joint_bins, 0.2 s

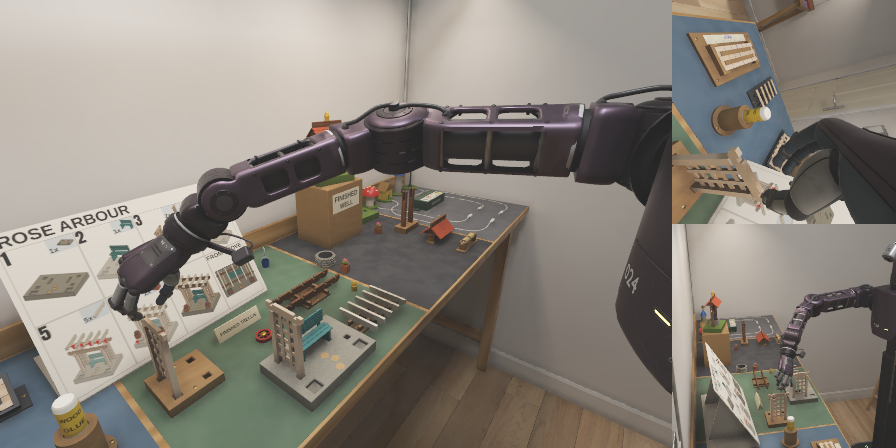R joints 91 10 -110 53 100 -28 -38, 695 28 179, 48 -13 -87, 31 95 3, 23, tips 13 21 104, 20 57 105, 5 57 106, -9 34 55, -18 33 50. Torso joints 740. Base. Camera 281 322 471, 34 -86 -38, -94 -35 -3

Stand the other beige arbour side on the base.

124 127 129 125 127 129 125 74 128 128 128 128 128 128 128 128 128 128 128 128 128 128 128 128 128 128 128
